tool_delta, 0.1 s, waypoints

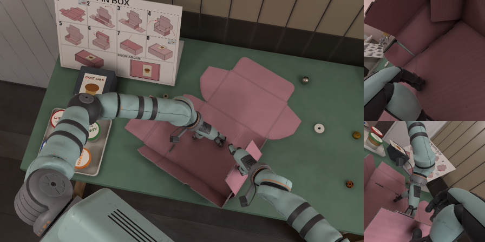R 163 1196 345, -12 97 23, -45 -26 85, 22, tips 15 16 90, 13 64 92, 5 37 63. L 91 1334 454, 2 100 0, -97 2 24, 77, tips 12 7 104, 18 -85 106, 4 -80 104. Base. Camera 1347, 0 93 37, 100 0 0

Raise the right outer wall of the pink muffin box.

R520526547500500500499t499500500i500499499m500500500 L501502513500501500501t502498500i500501500m500494501 B500500499
